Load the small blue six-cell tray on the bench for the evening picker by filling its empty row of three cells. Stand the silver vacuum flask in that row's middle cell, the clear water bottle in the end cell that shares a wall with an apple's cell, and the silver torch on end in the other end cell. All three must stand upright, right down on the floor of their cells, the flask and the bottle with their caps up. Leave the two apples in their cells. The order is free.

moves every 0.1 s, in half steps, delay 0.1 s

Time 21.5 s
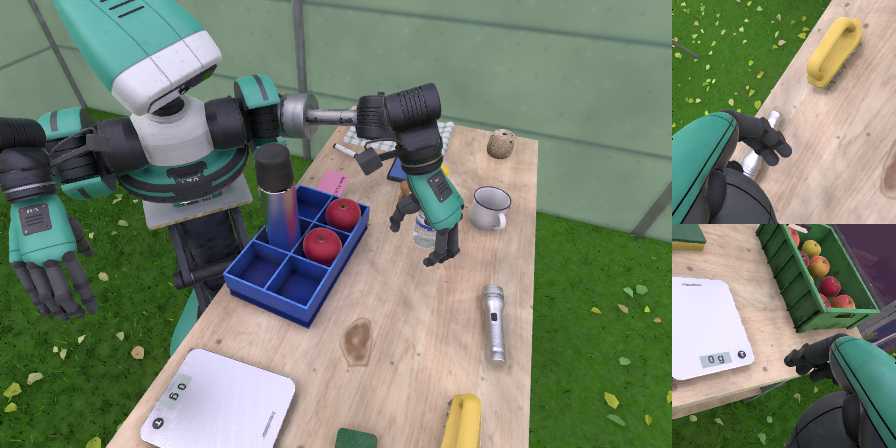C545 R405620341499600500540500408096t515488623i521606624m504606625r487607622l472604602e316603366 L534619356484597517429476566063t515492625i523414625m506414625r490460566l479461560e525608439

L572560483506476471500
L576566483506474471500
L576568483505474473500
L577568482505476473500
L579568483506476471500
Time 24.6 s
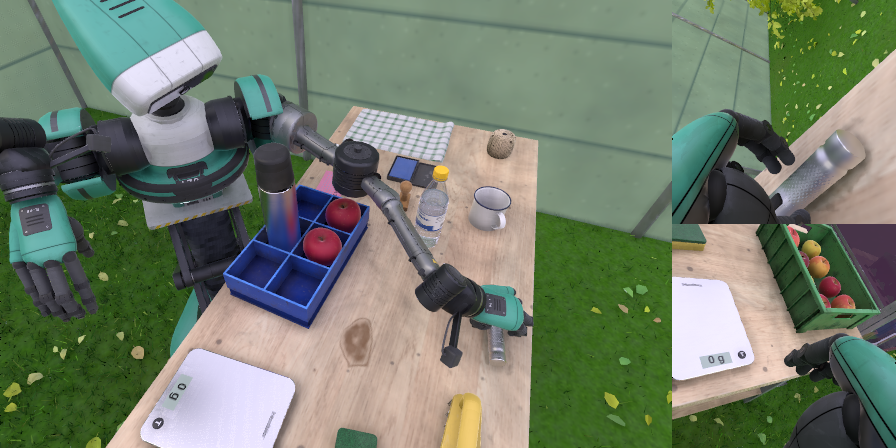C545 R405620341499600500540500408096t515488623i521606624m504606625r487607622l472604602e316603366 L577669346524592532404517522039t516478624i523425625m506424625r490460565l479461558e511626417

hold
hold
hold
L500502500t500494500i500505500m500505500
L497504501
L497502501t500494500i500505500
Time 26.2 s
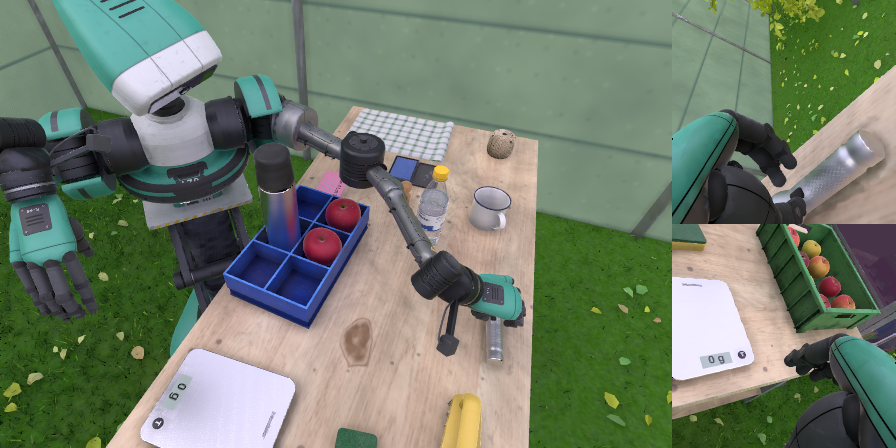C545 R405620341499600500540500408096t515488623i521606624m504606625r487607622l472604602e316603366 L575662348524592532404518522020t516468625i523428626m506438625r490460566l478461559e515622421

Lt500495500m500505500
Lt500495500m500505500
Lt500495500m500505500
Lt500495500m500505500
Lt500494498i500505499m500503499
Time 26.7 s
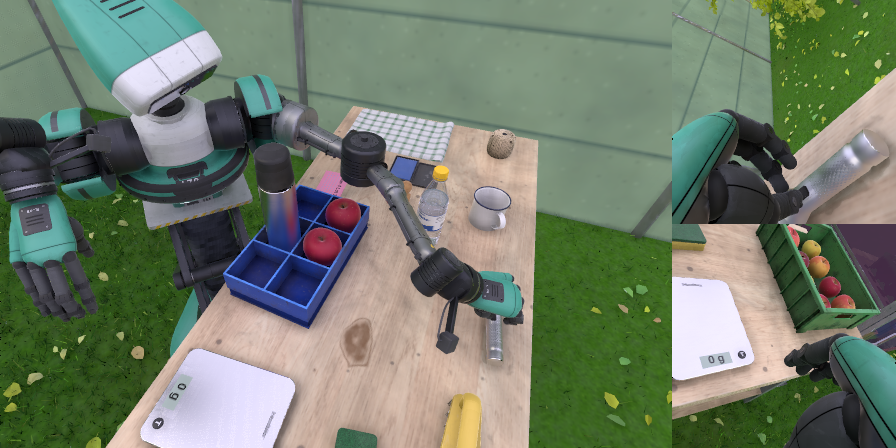C545 R405620341499600500540500408096t515488623i521606624m504606625r487607622l472604602e316603366 L575661348524592532404517522009t515461625i523428626m506446625r490460566l478461559e515622421

Lt501490496i500508499m499504498r500500499l501500499
Lt500499498i500504499m500496499
Lt500516501i500494501m500485501
Lt499527502i500488501m500477501r500500501l500500501
Lt499526501m500478500
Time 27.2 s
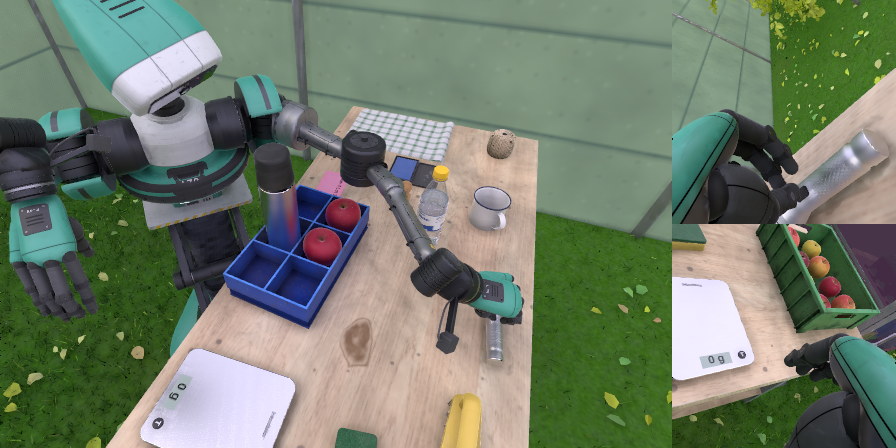C545 R405620341499600500540500408096t515488623i521606624m504606625r487607622l472604602e316603366 L575661348524592532404517522005t516458623i523433625m506444625r490460565l479461559e515622421

Li500494500
hold
hold
hold
hold
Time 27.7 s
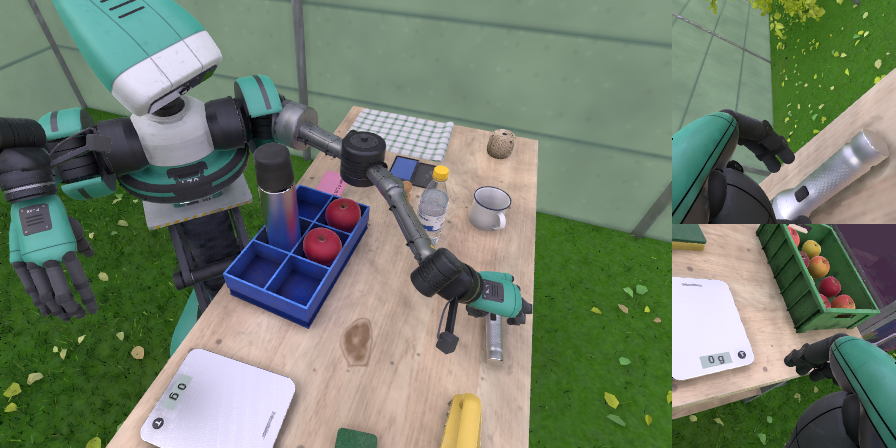C545 R405620341499600500540500408096t515488623i521606624m504606625r487607622l472604602e316603366 L575661348524592532404517522047t514484624i524422626m506422625r490460566l479461560e515622421

L500500500
L504508498500502500500
L507520493500504500500
L508532491497504501500
L507538493497504501500
L505534496
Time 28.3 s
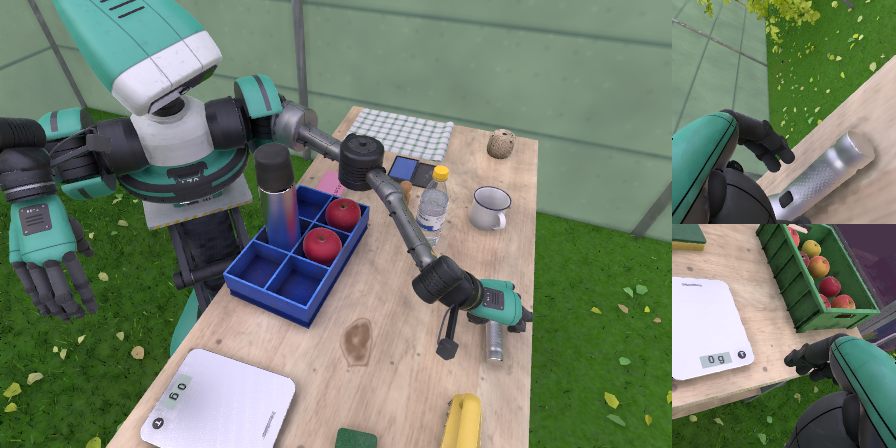C545 R405620341499600500540500408096t515488623i521606624m504606625r487607622l472604602e316603366 L576666346524592531405517525047t514484624i524422626m506422625r490460566l479461560e514624420

L503524499
L500512500
hold
hold
L500498500
Lt501496500i500503500m500502500
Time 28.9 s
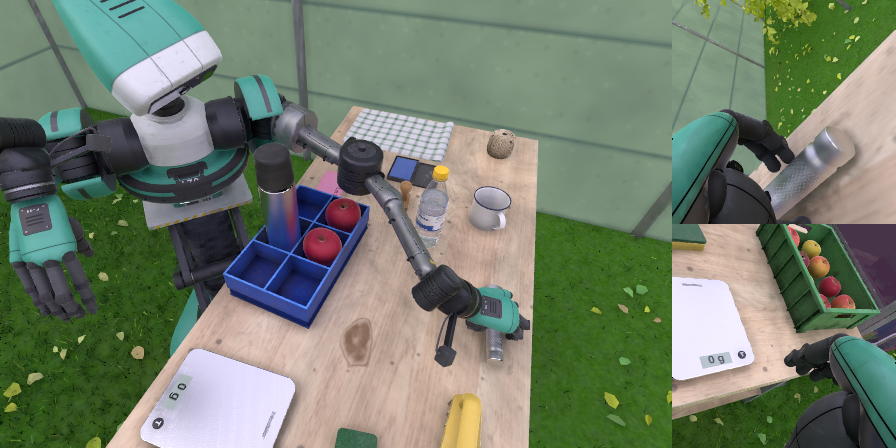C545 R405620341499600500540500408096t515488623i521606624m504606625r487607622l472604602e316603366 L577671346525592530405517525047t514484624i524422626m506422625r490460566l479461560e514627420

Lt501494500i500506500m500504500
hold
Lt500496500i500506499m500504500
Lt500496500i500506500m500504501
Li500505500m500504500
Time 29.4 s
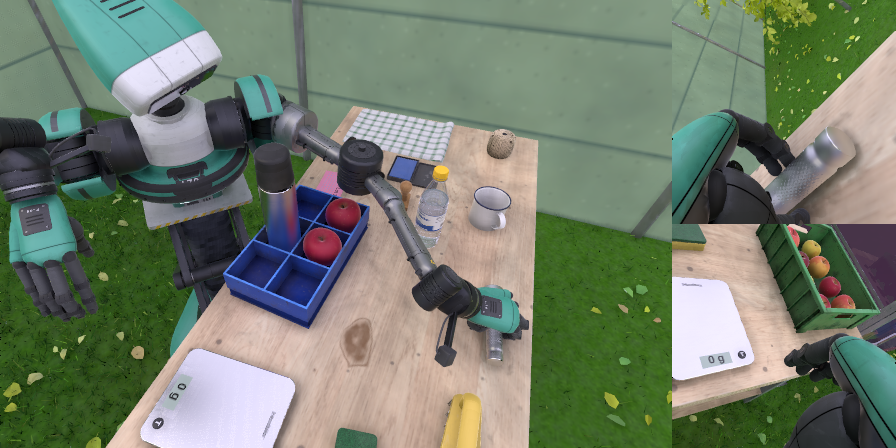C545 R405620341499600500540500408096t515488623i521606624m504606625r487607622l472604602e316603366 L577671346525592530405517525036t515478624i524429625m506426625r490460566l479461560e514626420

Lt500496500i500504500m500505500
Lt500496500i500499500m500505500
Lt500496500m500505500
Lt500501500m500505500
Lt500494499i500504499m500503499r500500499
Lt501480494i499512497m500509496r500500497l500500498
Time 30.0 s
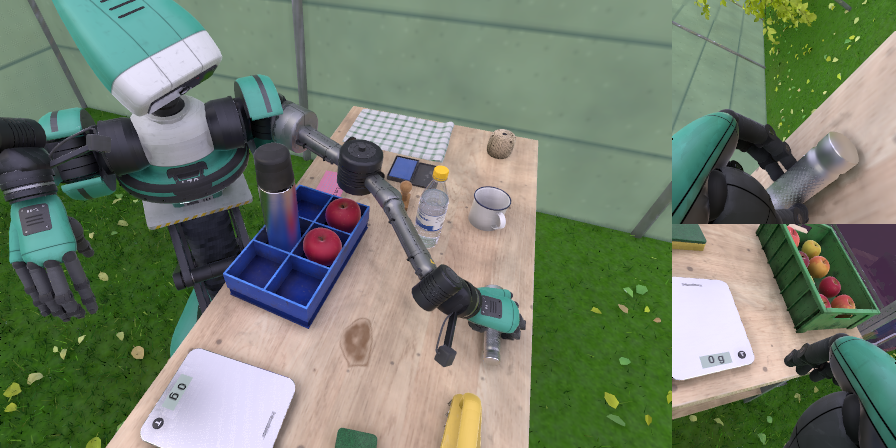C545 R405620341499600500540500408096t515488623i521606624m504606625r487607622l472604602e316603366 L577671346525592530405517525028t515474625i524430626m506432626r490460566l479461560e514626420

Lt503467487i498518495m499514493l501500497
Lt504465485i498517495m499516493r500500497
Li498518494m499517492r500500497l501499497
L500492500r500500497
L500486500r500500497l500500498
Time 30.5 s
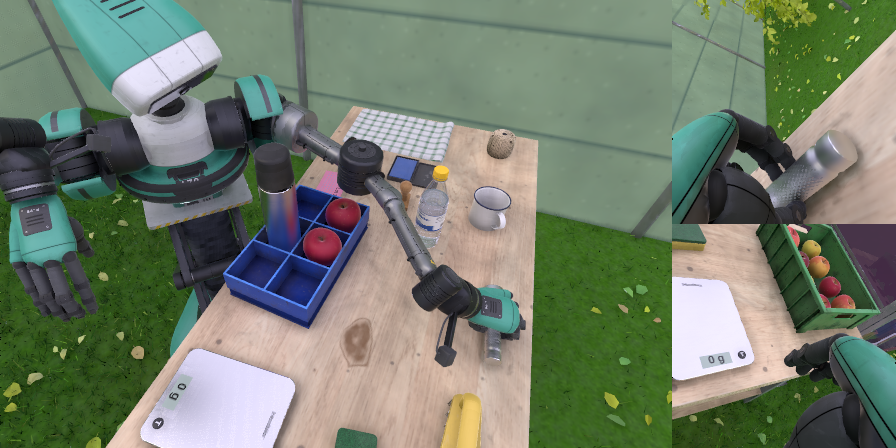C545 R405620341499600500540500408096t515488623i521606624m504606625r487607622l472604602e316603366 L577671346525592530405517525023t515471624i524433625m506433625r490460563l479461557e514627420

L500476500r500500497l500500498
L499468502
L499462502r500499497l500499498
L500464500
L500474500
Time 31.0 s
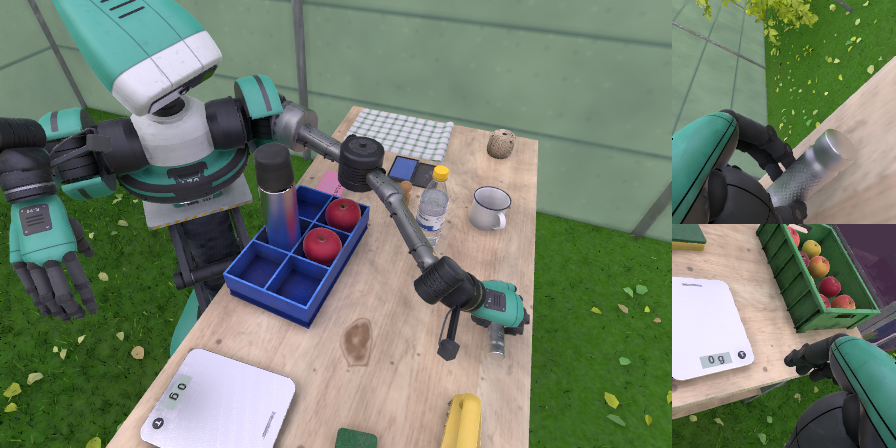C545 R405620340499600500540500408096t515488623i521606624m504606625r487607622l472604602e316603366 L577665346525592530405517525023t516471624i524433625m506433625r491460559l479460553e514624420

L497482501r499499499l500499498
hold
hold
L502498501r500499499
hold
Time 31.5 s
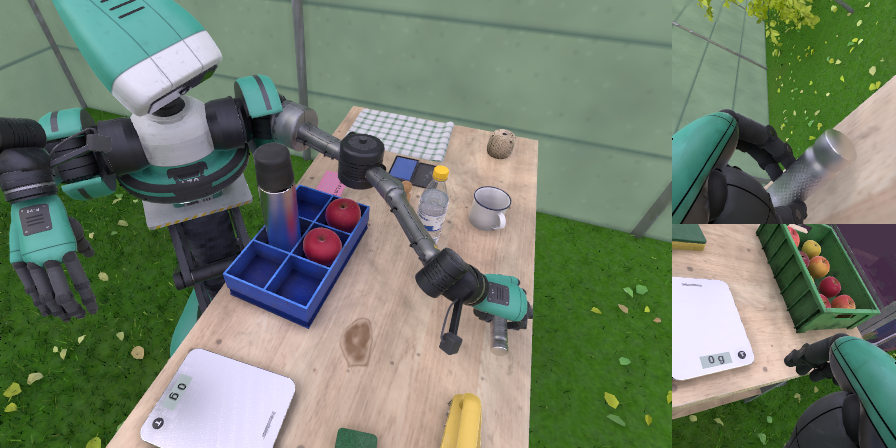C545 R405620341499600500540500408096t515488623i521606624m504606625r487607622l472604602e316603366 L577661346525592530405517525023t516471624i524433625m506433625r490459557l478459551e514622420

hold
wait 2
L497496501
hold
L499496502
hold
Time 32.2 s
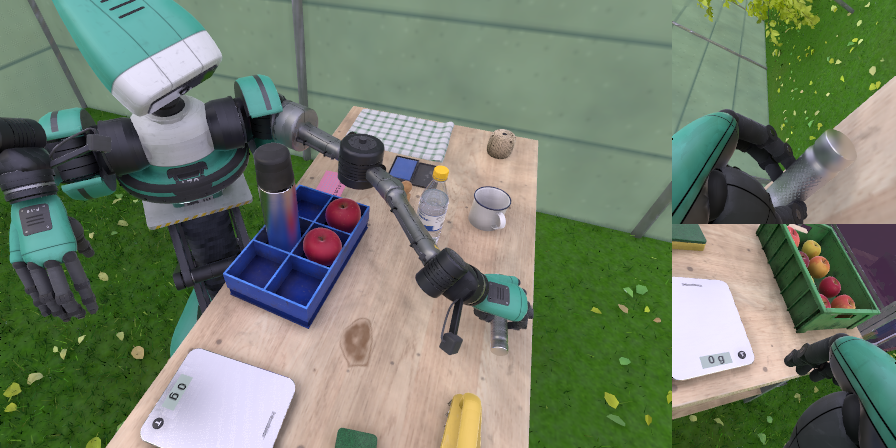C545 R405620340499600500540500408096t515488623i521606624m504606625r487607622l472604602e316603366 L577661346525592530405517525023t516471624i524433625m506433625r490458556l478459551e514622420

hold
L489492510500504504500e517490522
L479484520498508508500
L466472533493512515500
L451464545491518523500
L443456552489522526500
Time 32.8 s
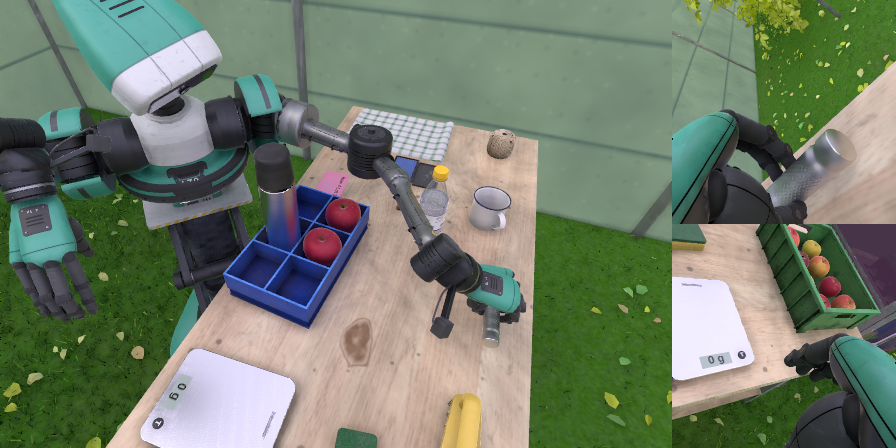C545 R405620340499600500540500408096t515488623i521606624m504606625r487607622l472604602e316603366 L572658349521594526406513530023t516471624i524433625m506433625r490458556l478459551e521621429

L439454554489522526500
L439454554488522528500
L439454554489524529500e522488579
L439454554489524529500
L439454554488522528500
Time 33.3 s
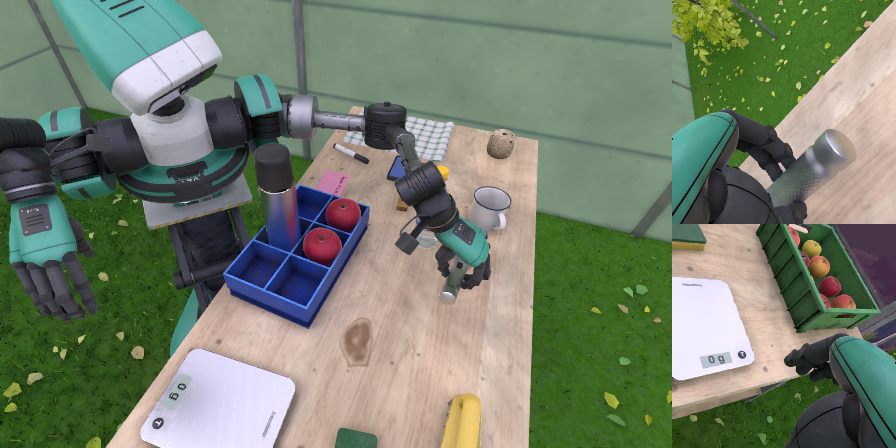C545 R405620340499600500540500408096t515488623i521606624m504606625r487607622l472604602e316603366 L556646363503599513413496549023t516471624i524433625m506433625r490458556l478459551e530619453

L440454552488524528500
L440454552488524528500
L440454552489524529500
L440454552489524529500
L440456552488524528500t504467486i497519493m499517493r500499500
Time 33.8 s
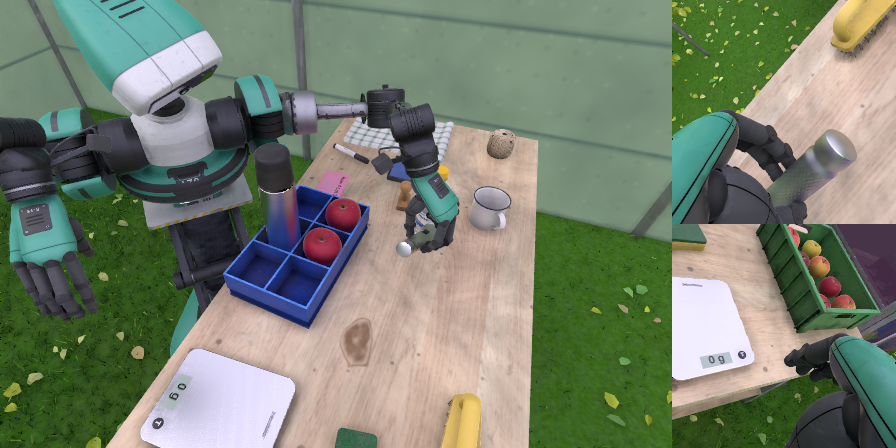C545 R405620341499600500540500409096t515488623i521606624m504606625r487607622l472604602e316603366 L539635377480598503429484568023t516471624i524433625m506433625r490458556l478459551e532618471

L440456552488524528500
L440456552488524528500
L439456550488524528500
L440460541489524529500
L442464530489524529500
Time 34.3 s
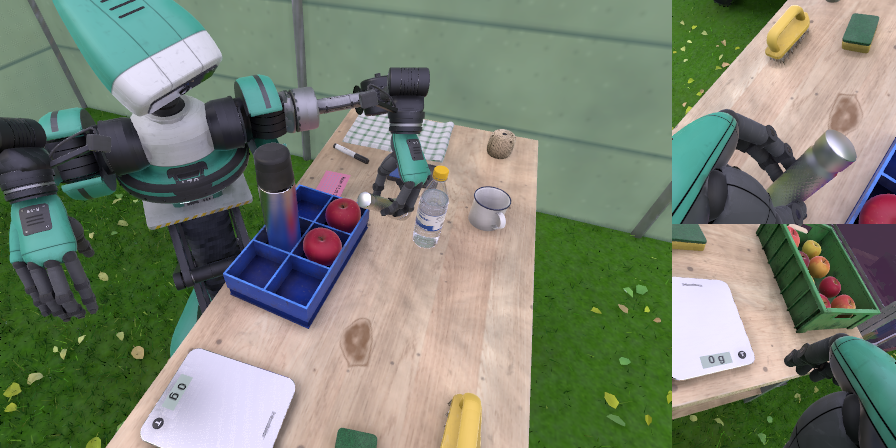C545 R405620341499600500540500408096t515488623i521606624m504606625r487607622l472604602e316603366 L522624391457590499451478584023t515471624i524434625m506433625r490457556l478459551e530618486

L443474509489524529500
L442482491492524528500
L444488477492524528500
L445490471492524528500
L443492470492524528500
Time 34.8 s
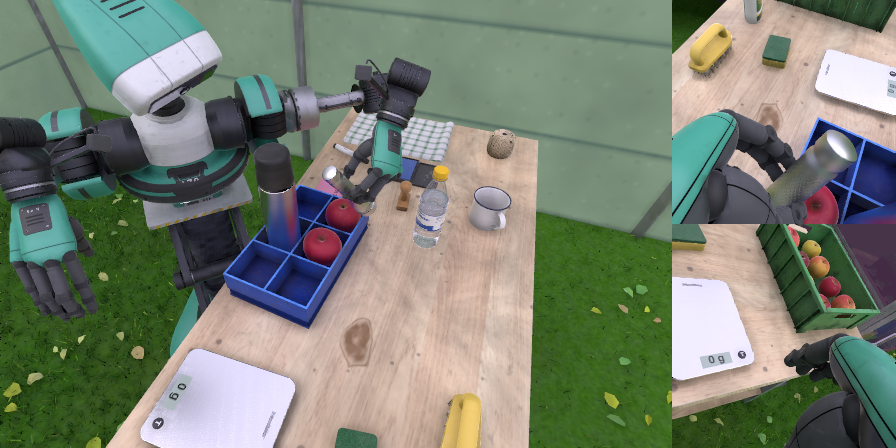C545 R405620341499600500540500408096t515488623i521606624m504606625r487607622l472604602e316603366 L505617392436577503477476594023t515471624i524434625m506433625r490457556l478459551e529618488

L443492470492524528500
L443494470492522528500
L442496472492522528500e506502471
L440500472493524526500
L437506473492524525500
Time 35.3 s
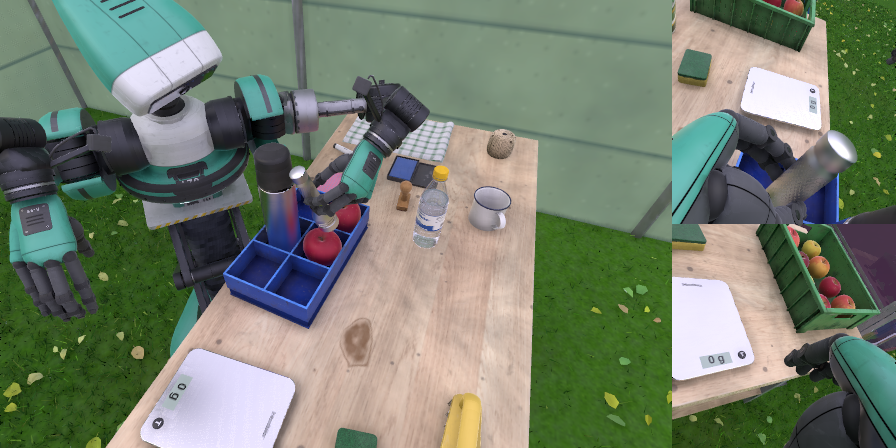C545 R405620341499600500540500408096t515488623i521606624m504606625r487607622l472604602e316603366 L489615384420558515505481598023t515471624i524434625m506433625r490457556l478459551e531620478

L429524475492524525500
L421538480492524525500
L419544483493524524500
L423544484494522522500
L442534488494516517500
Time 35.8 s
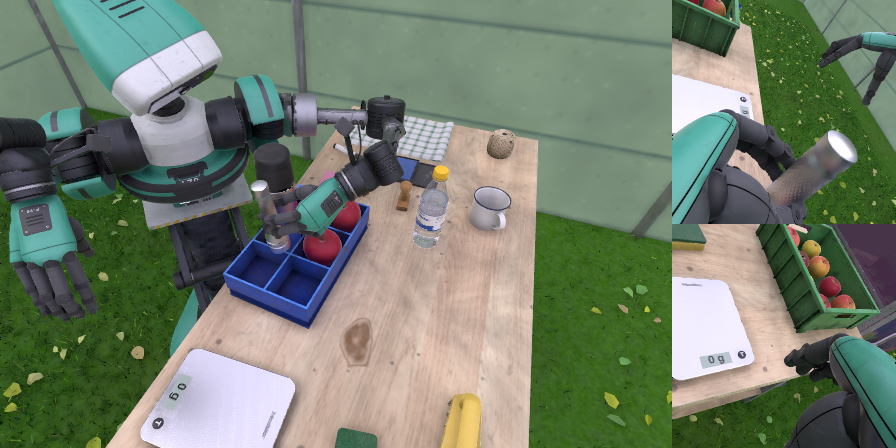C545 R405620341499600500540500408096t515488623i521606624m504606625r487607622l472604602e316603366 L469622378414541532531492595023t515471624i524434625m506433625r490457556l478459551e532625467

L462522493495510511500
L480510497
hold
hold
hold
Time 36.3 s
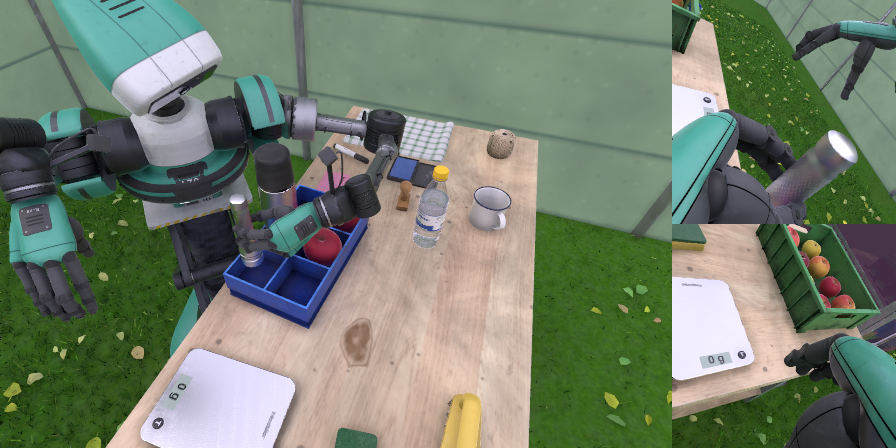C545 R405620341499600500540500408096t515488623i521606624m504606625r487607622l472604602e316603366 L459627376414534538540498592023t515471624i524434625m506433625r490457556l478459551e531630461

hold
hold
L502510501502500501500
L502524501
L503540499502500504500
L503552499e500508507
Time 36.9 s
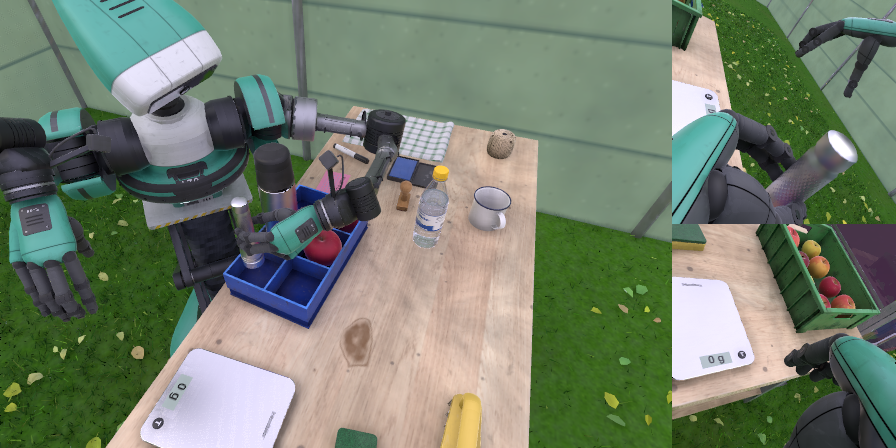C545 R405620341499600500540500408096t515488623i521606624m504606625r487607622l472604602e316603366 L459630376414533538540498592023t515471624i524434625m506433625r490457556l478459551e531631461

L500554500
L500548500
L499536502501498498500
L499522502
L500512500500500500500
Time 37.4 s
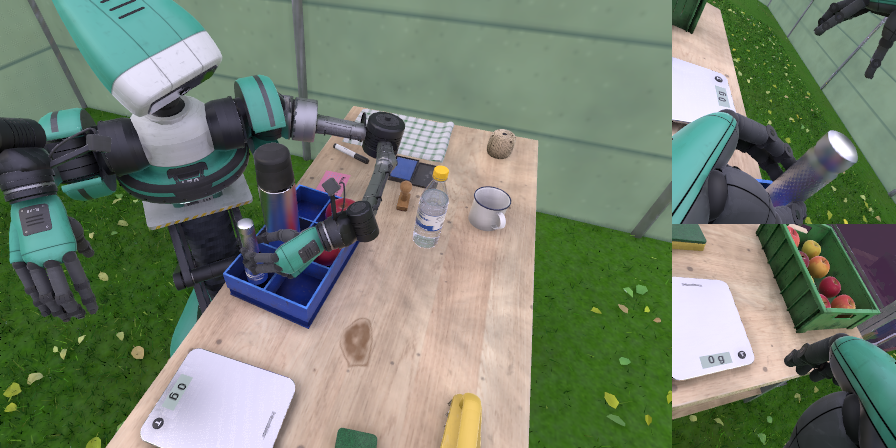C545 R405620340499600500540500408096t515488623i521606624m504606625r487607622l472604602e316604366 L460643376413532538539497592023t515471624i524434625m506433625r490457556l478459551e531634463

L500508500
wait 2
L500498500
hold
Lt504475491i497515495m500514494
Lt501491498i499505499m500505499
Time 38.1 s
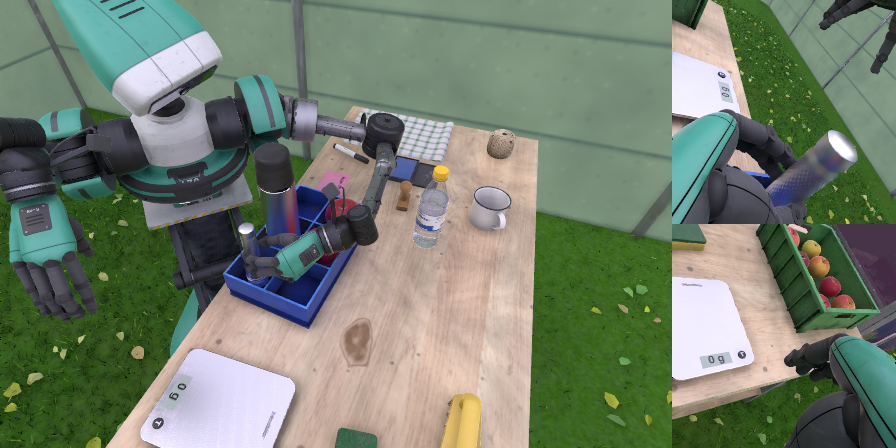C545 R405620341499600500540500408096t515488623i521606624m504606625r487607622l472604602e316604366 L460645376413532538539497592023t515471624i524434625m506433625r490457556l478459551e531634463

Lt500501500i500499500m500499500
Lt500501500
Lt500501500i501498500m500498500
Lt500501500i500498500m500498500
Lt500506500i500494500m500494500r500501501l500501501
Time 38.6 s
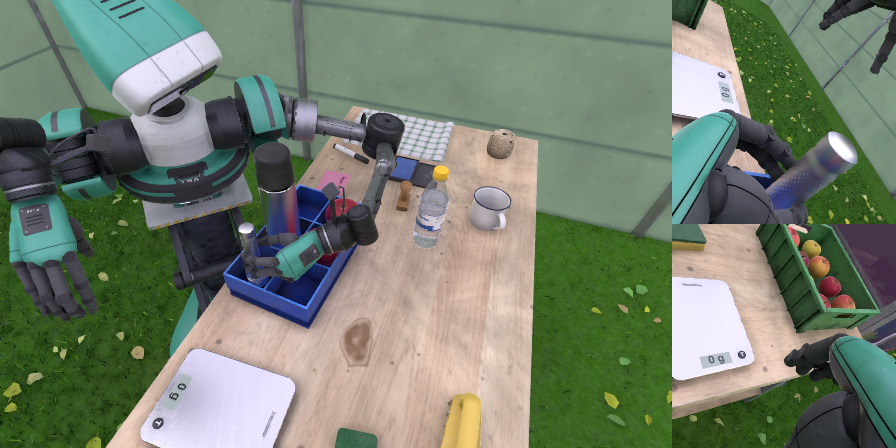C545 R405620341499600500540500408096t515488623i521606624m504606625r487607622l472604602e316604366 L460645376413532538539497592028t515474624i524432625m506431626r490457556l478459551e531634463

Lt500512500i500489500m500490500r500502504l501502503
Lt500512500i500489500m500490500r500501503l500502505
Li500493500r500501507
Lr500501505
Lr500501505l500499503
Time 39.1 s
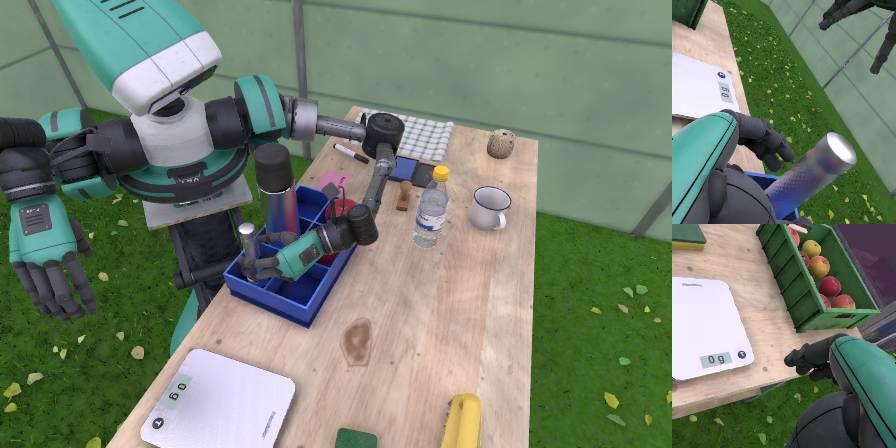C545 R405620341499600500540500408096t515488623i521606624m504606625r487607622l472604602e316604366 L460645376413532538539497592051t515486624i524420625m506420626r490459560l478461555e531634463

hold
Lr500500502l501500502
Ll501500501
Ll500500501
Ll500500501
L502498501
L510492499
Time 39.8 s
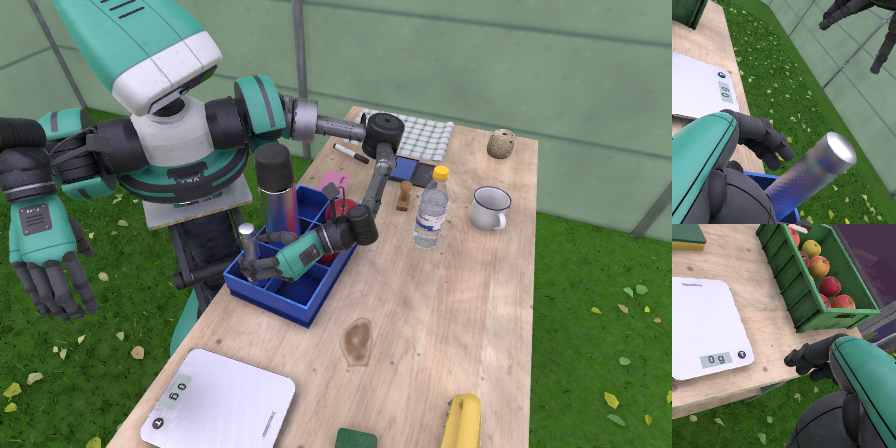C545 R405620341499600500540500408096t515488623i521606624m504606625r487607622l472604602e316604366 L460645376413532538539497592053t515487624i524419625m506419626r490460566l478460559e531634463

L521482496
L536468494
L548456494499500497500
L558446501495498492500
L563440508493494489500
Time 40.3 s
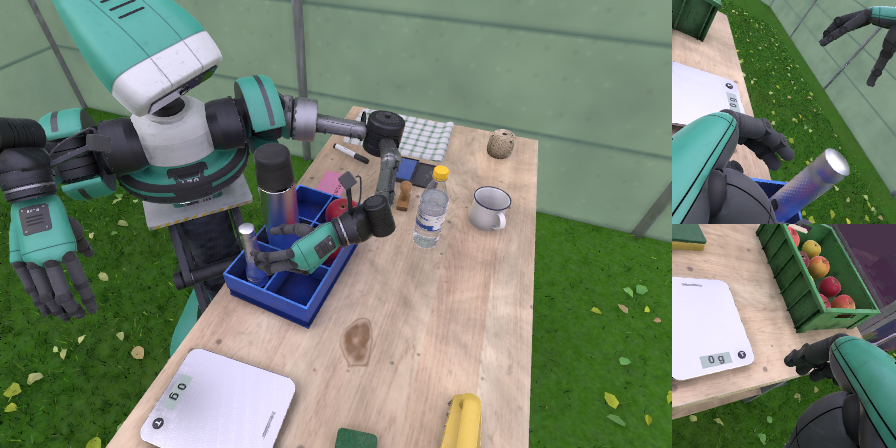C545 R405620340499600500540500408096t515488623i521606624m504606625r487607622l472604602e316604366 L469637375413533538539497592053t515487624i524419625m506419626r490460566l478460559e531632463

L566434519490490482500
L568432530489486477500t500502500i499498500m500497500
L574442536490482478500t500508500i499492500m500492500
L580454537494480482500t500513500i500487500m500487500
L586466539497476489500t500517500i500486500m500483500
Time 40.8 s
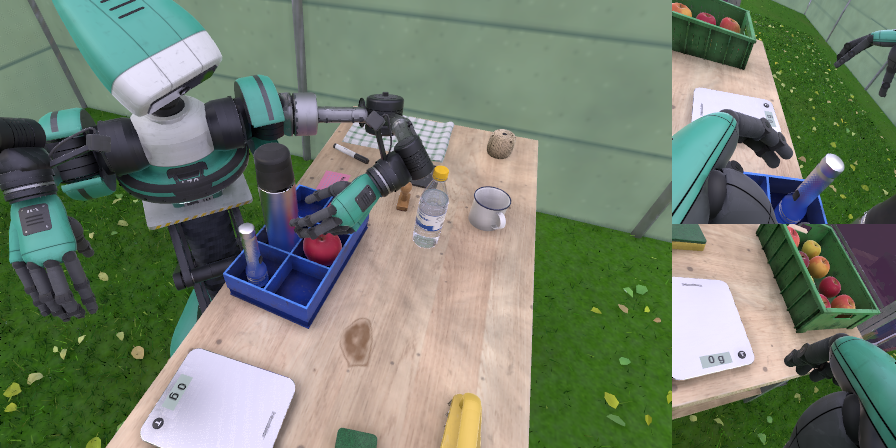C545 R405620341500600500540500408096t515488623i521606624m504606625r487607622l472604602e316604366 L488622382417551522526499597062t515491624i523415625m506415626r490460566l478460559e532625473

L593474540498474492500t500516499i500484499m500484499
L594480541500474493500
L594482541499472494500
L593484540499472494500i500499500m500498500
L593484540501472494500
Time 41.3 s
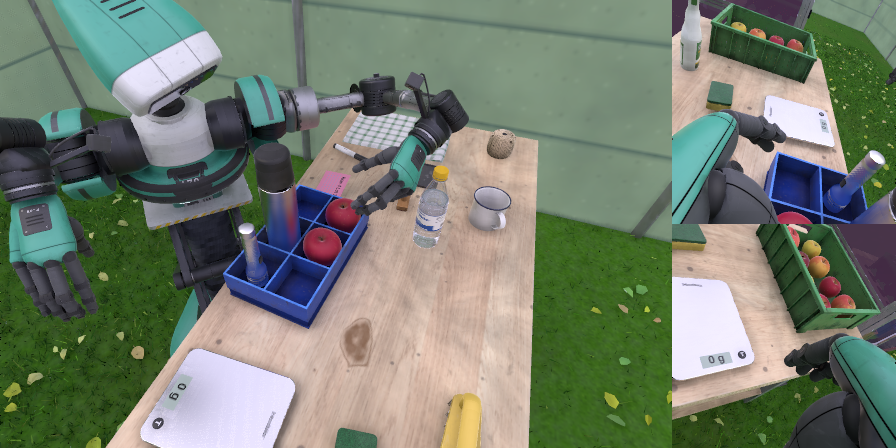C545 R405620341499600500540500408096t515488623i521606624m504606625r487607622l472604602e316604366 L514616392418557500500500600096t515509624i524396625m507397625r490460566l478460559e529620489

L593482540501472494500
L593482540499472494500
L593484540499472494500
L592486542499470494500
L587496542500470496500e492504521
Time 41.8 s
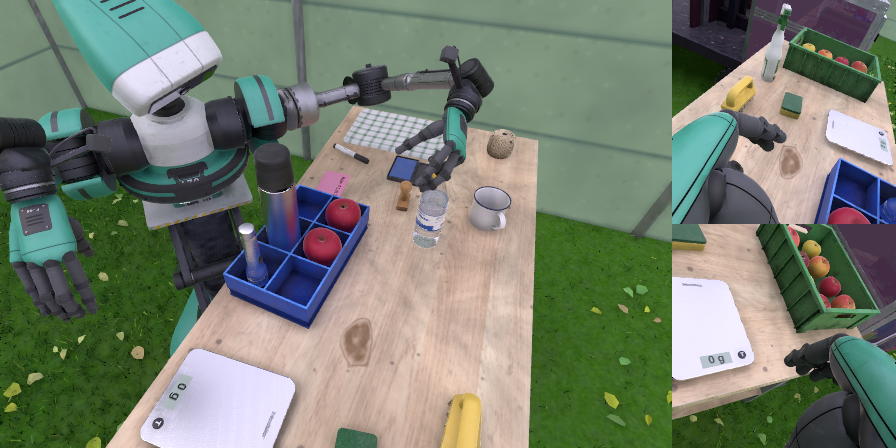C545 R405620341499600500540500408096t515488623i521606624m504606625r487607622l472604602e316604366 L540611402424561478473501596096t515510623i524397625m507396625r490460566l478460559e525617498

L577510543499472497500e486504527
L563534546497470501500
L552558549498468503500
L543570552497470505500
L540578553496470507500
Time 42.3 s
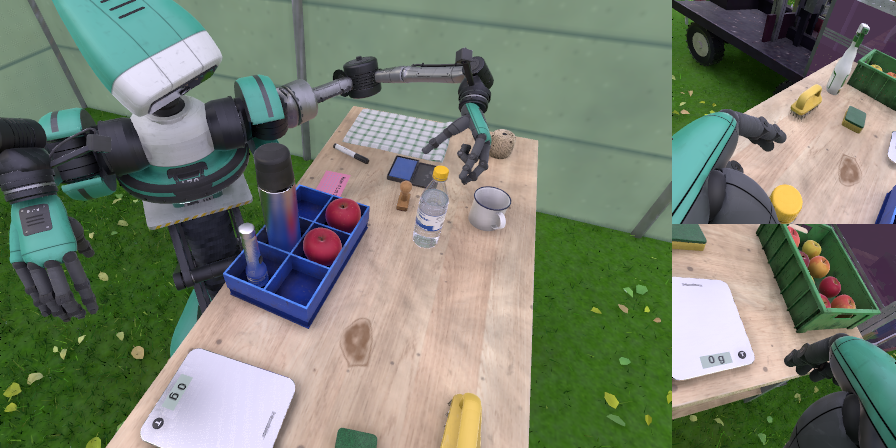C545 R405620341499600500540500408096t515488623i521606624m504606625r487607622l472604602e316604366 L559620414433560456446502584096t515510623i524397625m507396625r490460566l478460559e519617509

L537578551496470507500
L533572546496472507500e467514538
L524556533497478505500e476526528
L515536521498486503500e485526517
L508518510e494514506
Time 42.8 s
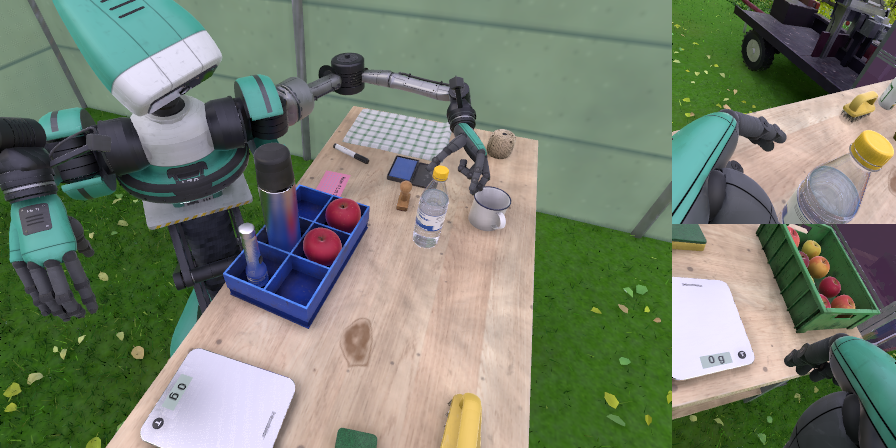C545 R405620341499600500540500408096t515488623i521606624m504606625r487607622l472604602e316603366 L568638425442554439428501569096t515510623i524397625m507396625r490460566l478460559e510619520

L502506504
hold
hold
L490504489m500501500
L479510478503498499500
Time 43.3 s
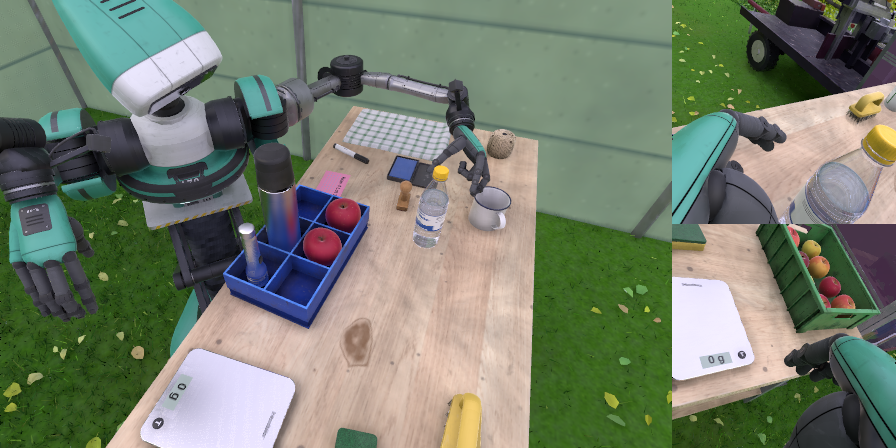C545 R405620341499600500540500408096t515488623i521606624m504606625r487607622l472604602e316604366 L568640425443554438427501568096t515510623i524397625m507396625r490460566l478460559e509621521

L470516465
L462518458
L461520457
L465520462t500494501i500505501m500503500
L473516472t500492501i500507500m500506500
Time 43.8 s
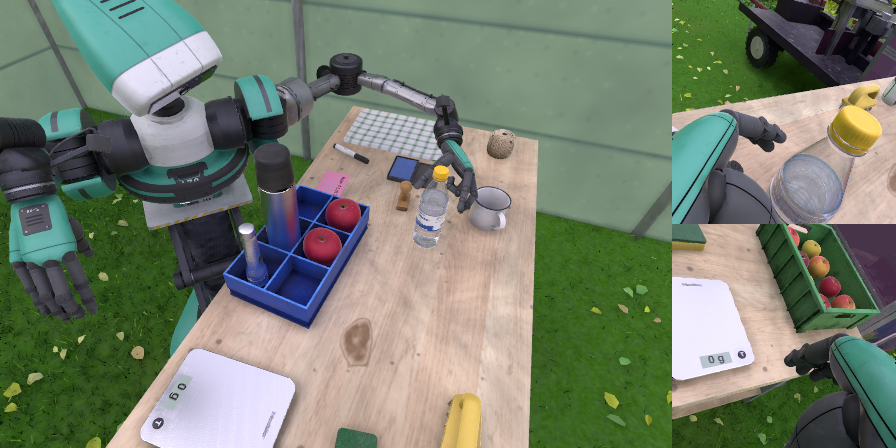C545 R405620341499600500540500408096t515488623i521606624m504606625r487607622l472604602e316604366 L559645415444555438426500568096t515509623i524397625m507397625r490460566l478460559e508620522

L481510481i500506500
L490506489t500495500i500504500m500506500
Lt500497500m500502500
Lt501488501i500506501m500506500r500500498l501500499
Lt500501500i500501500m500502500r499500500l500501500
